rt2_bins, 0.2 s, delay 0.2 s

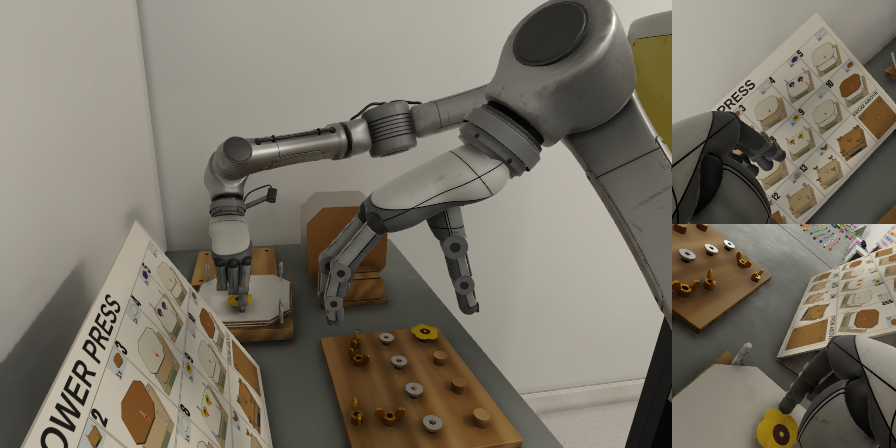R 734 -141 63, 0 0 -100, -17 98 0, 26, tips 14 21 134, 17 80 136, 7 47 74, -11 45 65. L 519 218 257, 0 0 -100, -100 0 0, 104, tips 9 10 133, 25 -112 135, 6 -113 135, -11 -113 131. Base. Camera 599 571 454, -5 -94 -33, -100 5 2

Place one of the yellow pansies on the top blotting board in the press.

0 128 128 128 128 128 128 183 128 127 128 128 129 128 128 128 128 128 128 128 128 128 128 128 128 128 0 128 128 128 128 128 128 128 128 128 128 128 128 128 128 128
